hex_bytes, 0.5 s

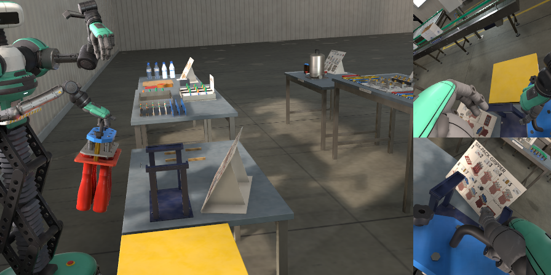R -445 428 1624, -8 99 10, 98 6 21, 0, tips 54 100 78, 22 45 71, 5 45 60, -13 43 58, -26 40 71. L -434 136 1722, 0 100 0, -63 0 77, 46, tips 15 -16 124, 24 -77 125, 6 -78 125, -10 -40 66, -22 -40 59. Base. Camera 799, -2 28 96, 100 5 0

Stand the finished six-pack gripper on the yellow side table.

7FB802802800800800FFF8008008008057F27ED80A7EF7EB8008008008008008007FA77B8287E880480184B8008008008008008008008008008008008008008008009DB332801
